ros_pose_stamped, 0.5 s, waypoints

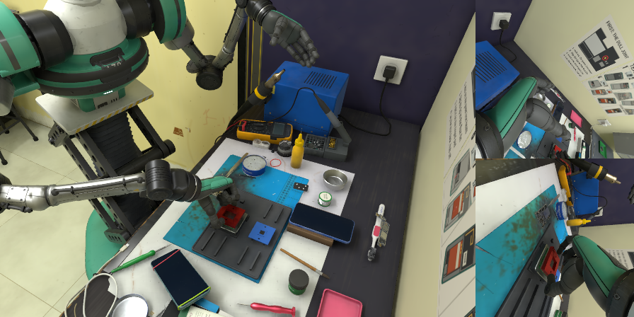R 530 -2 37, 56 16 -81, -26 96 1, 31, tips 16 15 108, 16 78 109, 7 45 63, -10 43 56, -22 42 51. L 458 314 329, 67 -70 -25, -60 -71 36, 96, tips 15 12 123, 21 -106 124, 4 -106 125, -13 -107 122, -28 -104 102. Camera 881 -373 660, -50 56 -66, 75 67 0
right_pose: {position: {x: 0.5300, y: -0.0023, z: 0.0373}, orientation: {x: -0.125, y: 0.944, z: 0.045, w: 0.303}}
right_gripper: {position: 0.0314}
right_thumb: {thumb_x: 0.0157, thumb_y: 0.0154, thumb_z: 0.1081}
right_index: {index_x: 0.0156, index_y: 0.0783, index_z: 0.1094}
right_middle: {middle_x: 0.0067, middle_y: 0.0454, middle_z: 0.0625}
right_ring: {ring_x: -0.0100, ring_y: 0.0427, ring_z: 0.0561}
right_little: {little_x: -0.0217, little_y: 0.0416, little_z: 0.0514}
left_pose: {position: {x: 0.4580, y: 0.3145, z: 0.3294}, orientation: {x: 0.774, y: -0.166, z: 0.507, w: 0.342}}
left_gripper: {position: 0.0960}
left_thumb: {thumb_x: 0.0150, thumb_y: 0.0120, thumb_z: 0.1231}
left_index: {index_x: 0.0211, index_y: -0.1056, index_z: 0.1242}
left_middle: {middle_x: 0.0040, middle_y: -0.1062, middle_z: 0.1253}
left_ring: {ring_x: -0.0126, ring_y: -0.1069, ring_z: 0.1215}
left_little: {little_x: -0.0281, little_y: -0.1044, little_z: 0.1022}

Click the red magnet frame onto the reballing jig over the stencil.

right_pose: {position: {x: 0.5302, y: -0.0020, z: 0.0312}, orientation: {x: -0.127, y: 0.944, z: 0.040, w: 0.301}}
right_gripper: {position: 0.0155}
right_thumb: {thumb_x: 0.0157, thumb_y: 0.0197, thumb_z: 0.1072}
right_index: {index_x: 0.0158, index_y: 0.0745, index_z: 0.1084}
right_middle: {middle_x: 0.0067, middle_y: 0.0450, middle_z: 0.0627}
right_ring: {ring_x: -0.0101, ring_y: 0.0429, ring_z: 0.0557}
right_little: {little_x: -0.0206, little_y: 0.0405, little_z: 0.0528}
left_pose: {position: {x: 0.4578, y: 0.3145, z: 0.3298}, orientation: {x: 0.773, y: -0.166, z: 0.507, w: 0.343}}
